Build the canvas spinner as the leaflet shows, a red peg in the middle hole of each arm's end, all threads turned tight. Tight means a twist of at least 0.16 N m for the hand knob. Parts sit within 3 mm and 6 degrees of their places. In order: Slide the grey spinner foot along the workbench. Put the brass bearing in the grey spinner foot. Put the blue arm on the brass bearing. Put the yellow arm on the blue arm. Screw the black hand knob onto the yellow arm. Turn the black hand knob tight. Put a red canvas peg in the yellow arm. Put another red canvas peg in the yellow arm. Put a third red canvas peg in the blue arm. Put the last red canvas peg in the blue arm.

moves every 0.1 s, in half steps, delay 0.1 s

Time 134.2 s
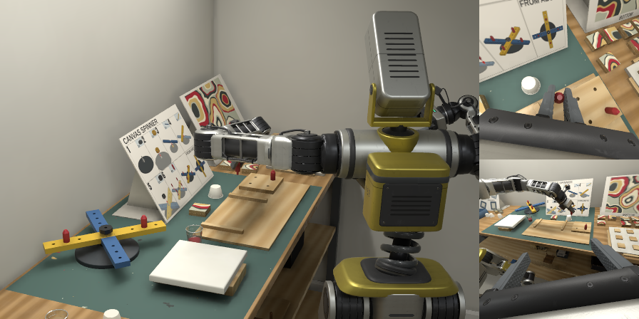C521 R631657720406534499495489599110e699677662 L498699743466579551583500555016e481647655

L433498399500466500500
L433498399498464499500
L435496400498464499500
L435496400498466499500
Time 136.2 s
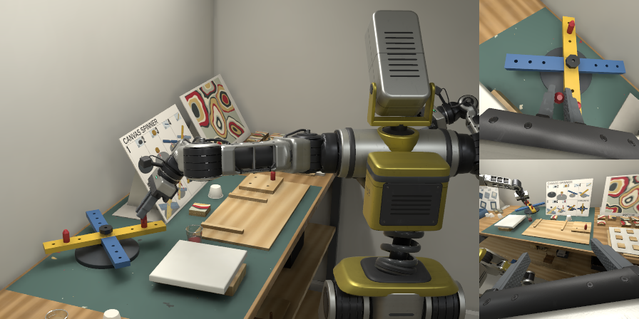C521 R631657720406534499495489599110e699677662 L431694635442580484474500596016e480631578

L442496402500466500500
L449506413500470500500
L461524434499478502500
L477536461499488502500e497516501
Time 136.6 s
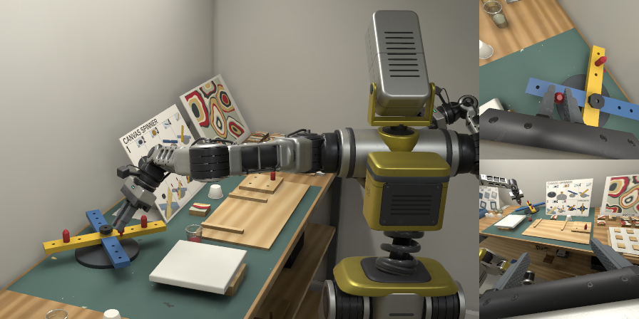C521 R631657720406534499495489599110e699677662 L419694615447580471452500588016e483629572

L491540484
L499530497
L501514503500500500500
hold
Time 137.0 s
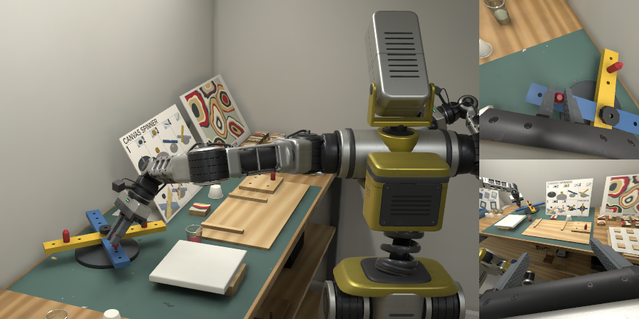C521 R631657720406534499495489599110e699677662 L417702612447579469449500586016e483632572

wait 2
L500502500
hold
L500504500
L500506500
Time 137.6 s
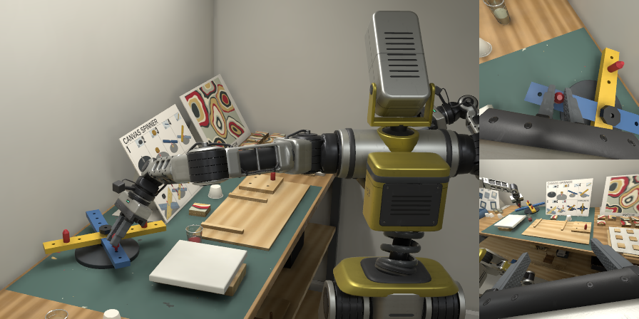C521 R631657720406534499495489599110e699677662 L417702612448579469449500586016e483632573

hold
hold
hold
L501500503
hold
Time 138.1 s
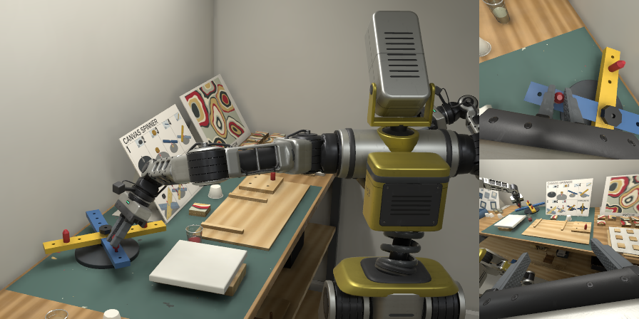C521 R631657720406534499495489599110e699677662 L417703612448579469449500586016e483632573

hold
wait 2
L501502498
hold
hold
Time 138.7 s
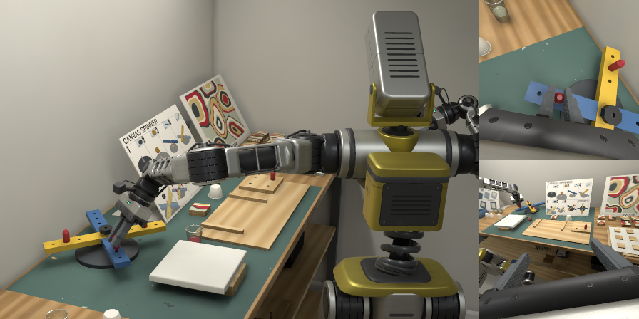C521 R631657720406534499495489599110e699677662 L418703612448579469449500586016e482632573

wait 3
L498502499
hold
L499504502
L501504503
L500506500
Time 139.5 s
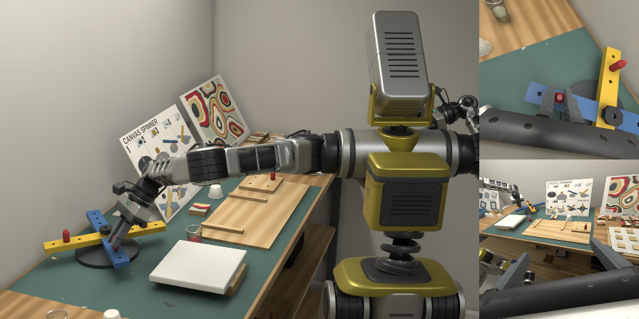C521 R631657720406534499495489599110e699677662 L417704612448579469449500586016e482632573

L500508500
L500508500
L500506500
L500506500
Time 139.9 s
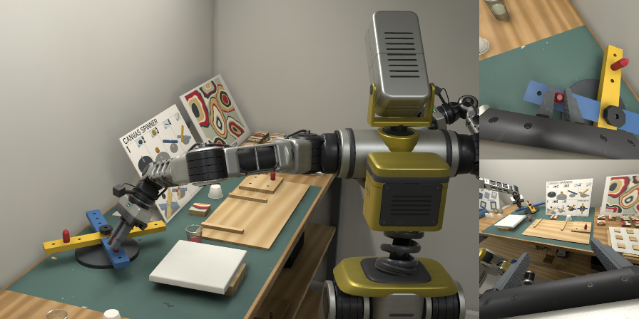C521 R631657720406534499495489599110e699677662 L418705612447579469449500586016e482632574

hold
L500504500
hold
hold
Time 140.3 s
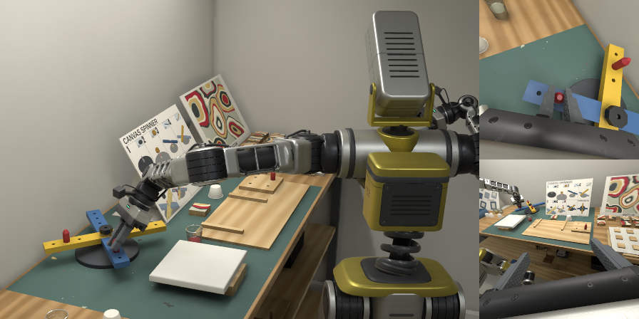C521 R631657720406534499495489599110e699677662 L417706612447579469449500586016e482632574

hold
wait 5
L500500500500500500516
hold
hold
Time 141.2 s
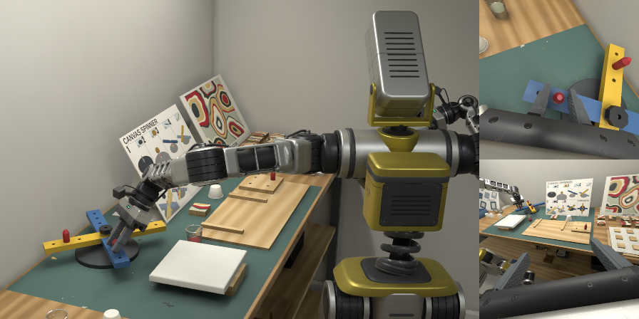C521 R631657720406534499495489599110e699677662 L417706612448579469449500586032e482632574

hold
L500488500
L502470501
L512458515500504500500
L528458541500514500500
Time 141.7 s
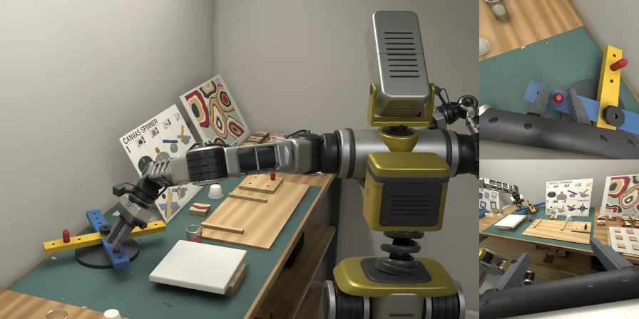C521 R630657720406534499495489599110e699677662 L418703612448579469449500586032e482632573

L547470567498522499500e499494502
L559488583498526499500e489504515
L562500591500528500500e483506524
L564504591502530501500e481502532
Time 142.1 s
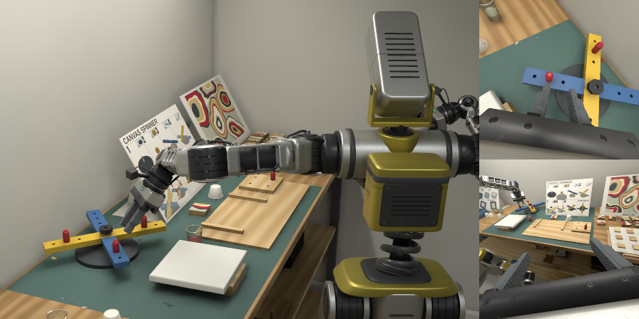C521 R631657720406534499495489599110e699677662 L427697625444579476462500592032e482630574

L566504592500532500500e478508533
L566502592500530500500
L566504592500530500500
L566504592500530500500
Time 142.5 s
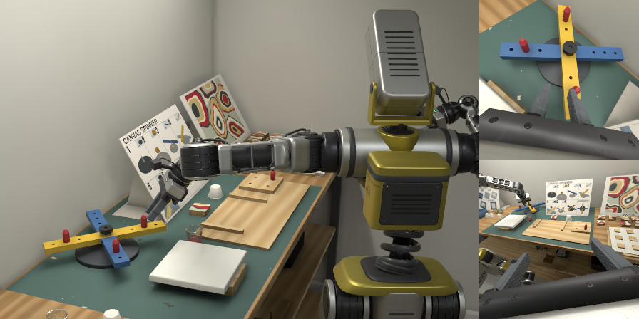C521 R631656720406534499495489599110e699677662 L440697644440579490483500599032e477632582

L566504592500530500500
L566504592500530500500
L566504592500530500500e479522569
L569504591500530500500
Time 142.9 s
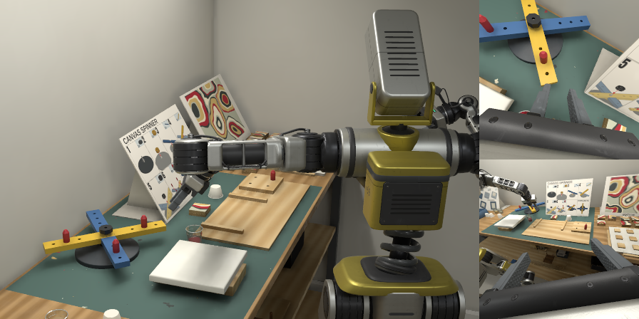C521 R630657720406534499495489599110e699677662 L454698664439579503505500600032e472634595

L569502591500532500503
L568502593501532498500
L566504592501530498500
L568504593502530501500
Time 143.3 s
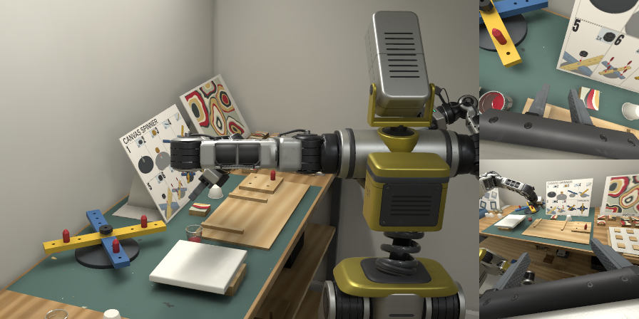C521 R631657720406534499495489599110e699677662 L469699684441579517528500596035e469639612

L569502591502530501500
L569502591500530500500
L569502591500530500500
L571502591500532500500e525510582
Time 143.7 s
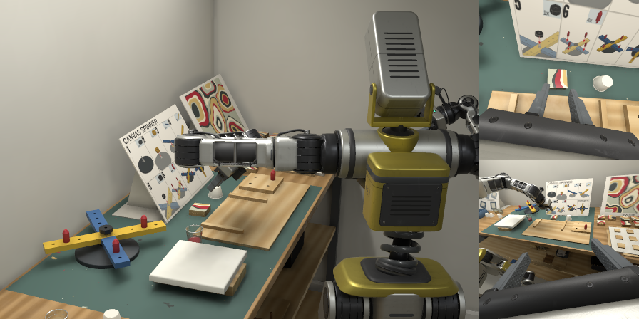C521 R631657720406534499495489599110e699677662 L483699703446579530548500588035e471643630

L571502591500532500500e527506577
L569502589502530501500e532508574
L569504589503530499500e534508568
L571502591501530498500e537510565
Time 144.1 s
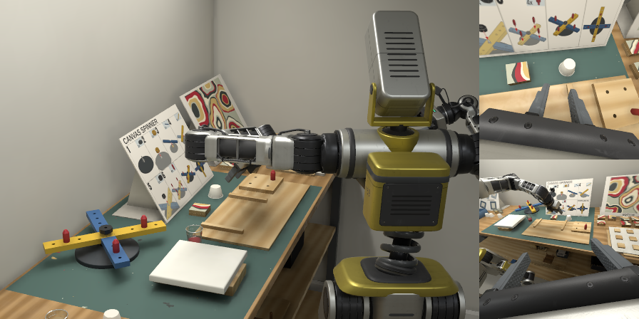C521 R631657720406534499495489599110e699677662 L498700723454579541567501574035e476645647

L571502589500530500500e545510568
L571504589500532500500e548508565
L571504589502532501500e548504558
L570502587502530501500
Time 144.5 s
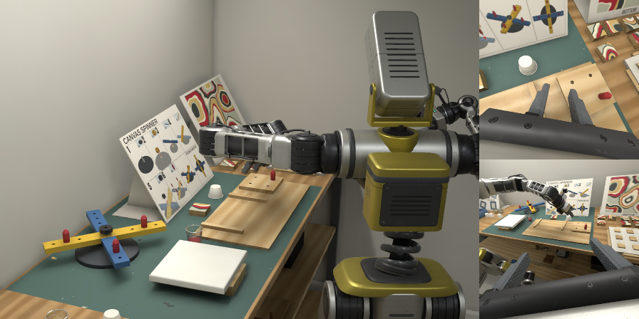C521 R631657720406534499495489599110e699677662 L513701742464579550582501558035e486647662

L569506584500530500500
L565514581501528498500
L550532563501522498500
L531552538500514500500
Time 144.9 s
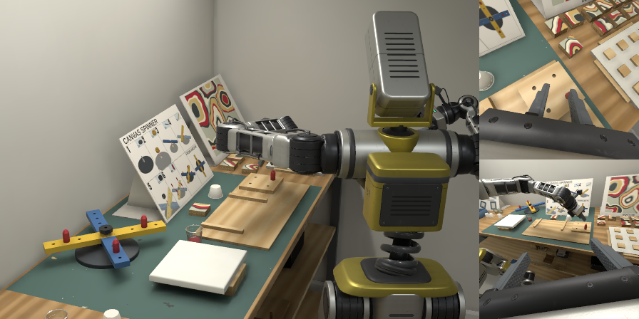C521 R631657720406534499495489599110e699677662 L528702761476579556592500539035e497649673

L513560517
L503554505
L498534499
L498514499
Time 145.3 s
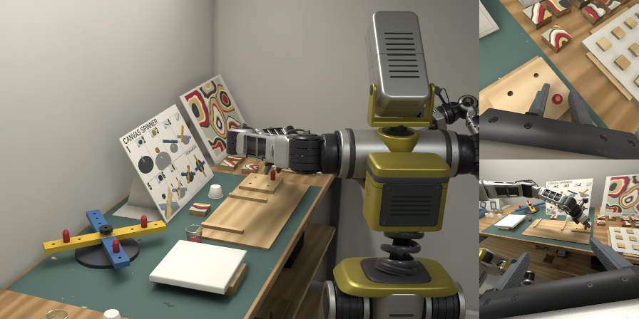C521 R631657720406534499495489599110e699677662 L532713766479579558594501533035e504654677

L500504500
hold
hold
L498500499500500500465
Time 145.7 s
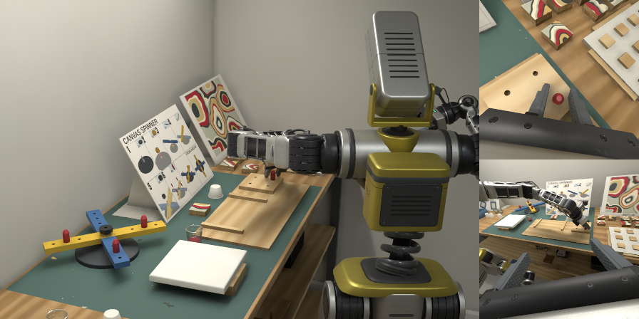C521 R631657720406534499495489599110e699677662 L533715766480579558594500533035e504655677

hold
hold
hold
L500490500
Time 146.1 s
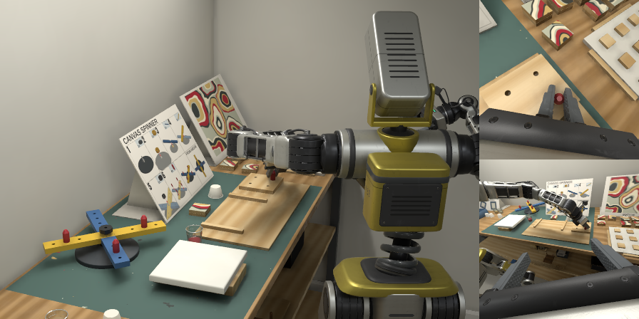C521 R631657720406534499495489599110e699677662 L532715766480579558594500533016e504655676

L500470500
L496446494
L484426484500498500500
L463430466500492500500
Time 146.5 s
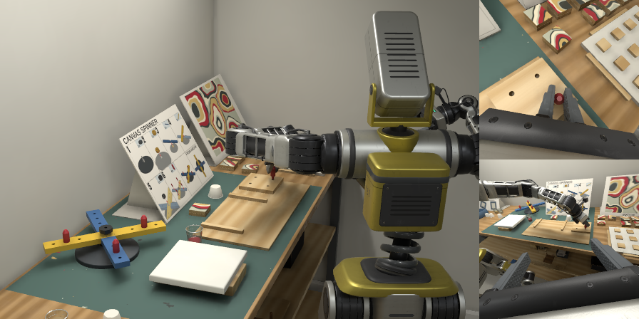C521 R631657720406534499495489599110e699677662 L532709765480579558594500533016e502653676

L441456442500488500500e439472454
L425482428500484500500e433480442
L421492423500482500500
L421496423500484500500
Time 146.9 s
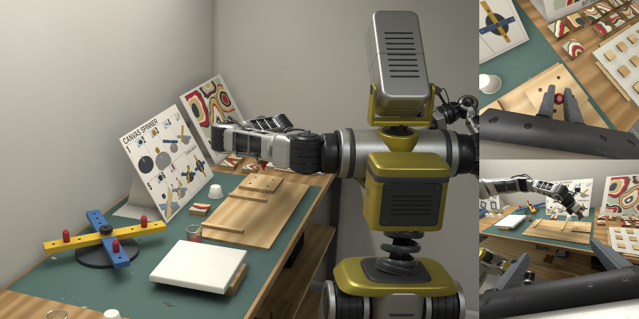C521 R631657720406534499495489599110e699677662 L521699755475579557592500540016e490647667

L421498423500484500500
L419498420498482499500
L419498420498482499500
L421496423500484500500
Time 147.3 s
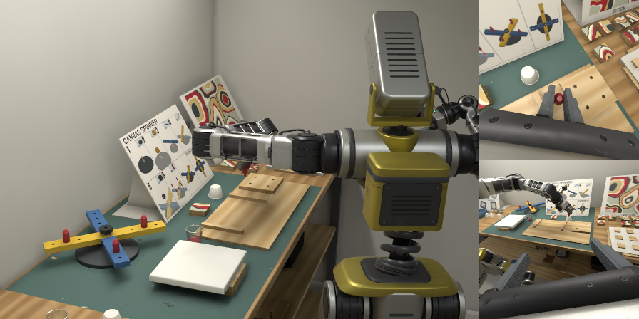C521 R631657720406534499495489599110e699677662 L504698738468579553586500551016e478645651

L421496423500486500500
L421496423500488500500
L422496423500490500500
L422496425498492499500
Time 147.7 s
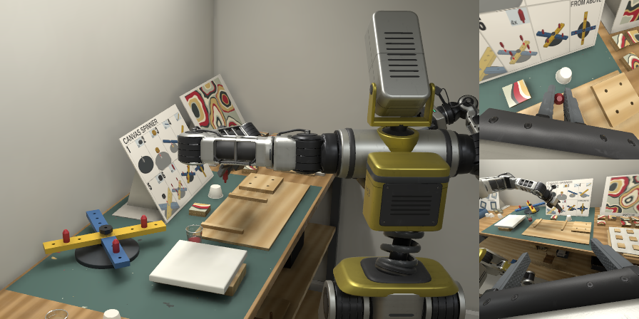C521 R631657720406534499495489599110e699677662 L487697721463579550580499560016e471643632

L422496425
L422496423
L422496423499502502500e505482398
L422496425499506502500e514488403
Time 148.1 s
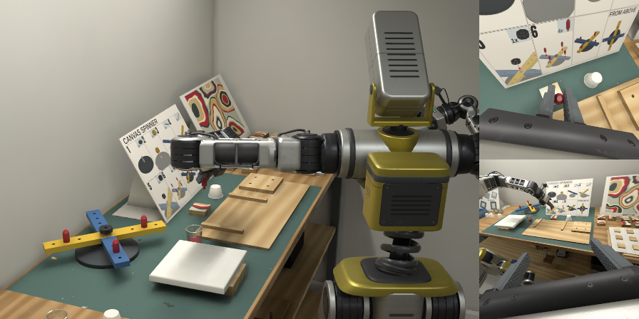C521 R631657720406534499495489599110e699677662 L470696705462579548578500563016e469638611

L423496428500512500500e521484406
L421496429500514500500e525478413
L417496432500516500500e526480429
L413496439500514500500
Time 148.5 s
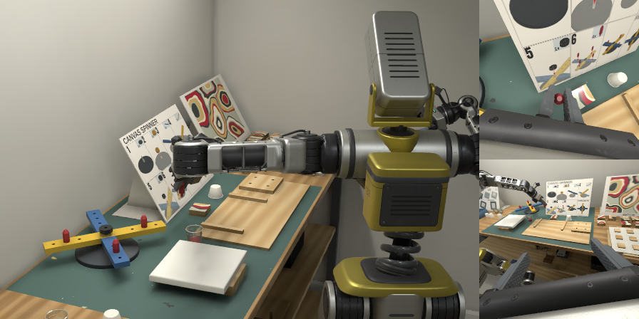C521 R631657720406534499495489599110e699677662 L454695689465579550582500557016e473635591

L407496445500510500500
L404496453
L400498458e502506494
L396498465499496502500e496516507
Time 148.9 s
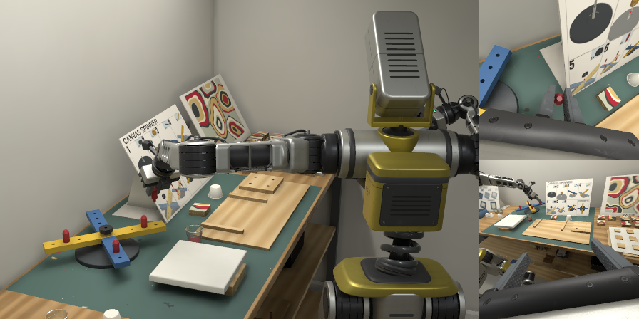C521 R631657720406534499495489599110e699677662 L434695677469579553586499551016e477631583

L393496472499492502500e489518521
L394498477499490502500e485520531
L393498479500490500500e481520544
L403508480500490500500e482522547
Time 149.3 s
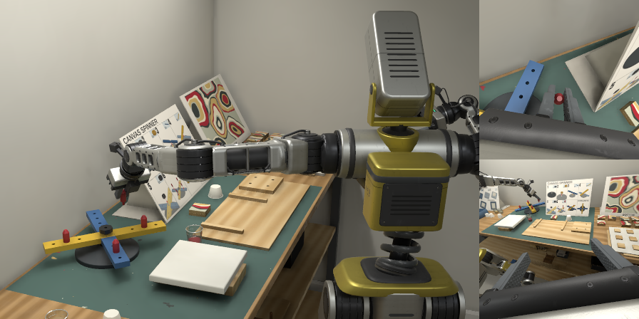C521 R631656720406534499495489599110e699677662 L412694670466579552584500555016e475635587

L425522485499492502500
L453534490497494501500
L479536495
L494528498
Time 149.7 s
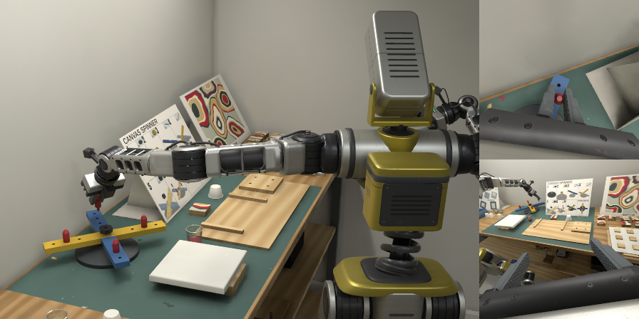C521 R630657720406534499495489599110e699677662 L396698667464579549580500559016e471639596

hold
hold
hold
L502502501
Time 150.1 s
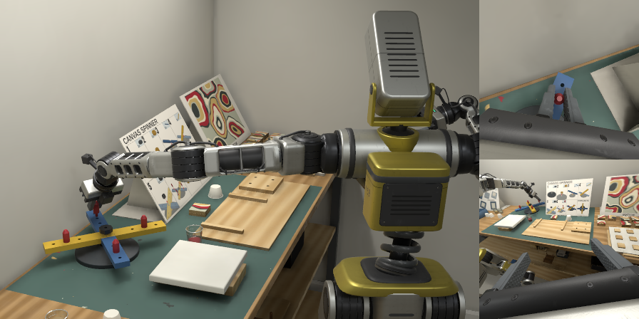C521 R631657720406534499495489599110e699677662 L395702667463579549580500560016e471640598

L502504501
L502504501
L502504501
L500506500
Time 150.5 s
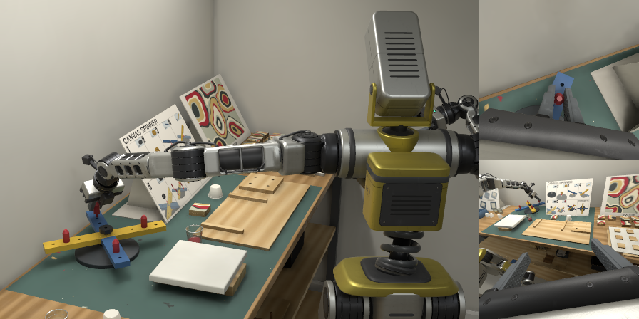C521 R631657720406534499495489599110e699677662 L395702667463579549580500560016e471640598

L500506500
hold
hold
L500500500
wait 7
L497500501
hold
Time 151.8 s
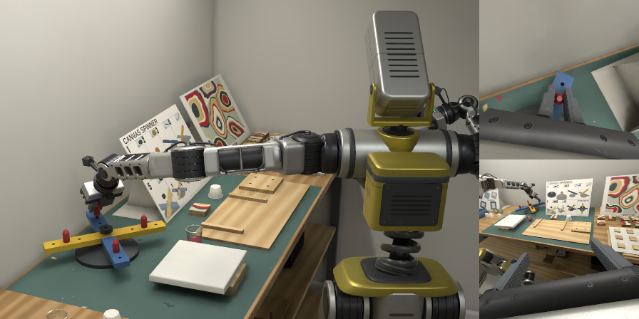C521 R631657720406534499495489599110e699677662 L395703667463579549580500560016e471640598

L500500500502500501500
hold
hold
hold
